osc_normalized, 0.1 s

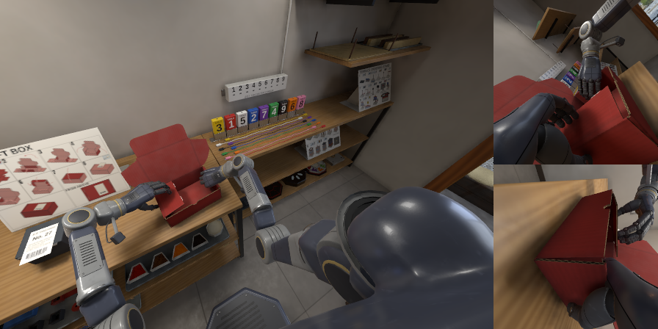R 623 -111 843, 66 6 -75, -9 100 0, 6, tips 12 37 123, 20 57 125, 4 58 125, -12 59 121, -28 60 109. L 577 97 903, 31 -41 -86, -26 83 -49, 58, tips 15 -10 125, 21 -84 125, 4 -83 125, -12 -84 122, -27 -86 109. Base. Head -28 46. Camera 102 -37 1475, 61 -32 -72, -47 -88 0

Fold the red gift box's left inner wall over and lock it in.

[0.000, 0.000, 0.000, 0.000, 0.000, 0.000, 1.00, 0.000, 0.000, 0.000, 0.000, 0.000, 0.000, 0.000, 0.000, 0.000, 0.000, 0.000, 0.000, 0.000, 0.000, 0.000, 0.004, -0.002, -0.031, 0.138, -0.013, -0.004, -0.10, 0.006, -0.035, 0.000, 0.000, 0.024, -0.001, 0.000, 0.011, 0.000, 0.000, 0.000, 0.000, 0.000, 0.000, 0.000, 0.000, 0.000, 0.000, 0.000, 0.000]
